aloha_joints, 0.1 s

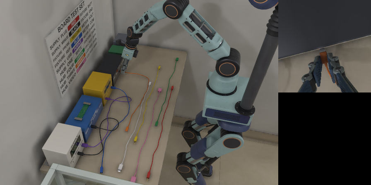R joints 3 44 -19 97 37 31 -47, 601 -150 61, 26 1 -97, 2 -100 0, 16. Torso joints 359. Base. Camera 165 1074 1074, 19 -70 -68, -96 -27 0
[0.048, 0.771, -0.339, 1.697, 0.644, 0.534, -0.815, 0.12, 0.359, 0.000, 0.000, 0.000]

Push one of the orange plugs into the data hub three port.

[0.044, 0.788, -0.343, 1.666, 0.639, 0.547, -0.800, 0.00, 0.359, 0.000, 0.000, 0.000]
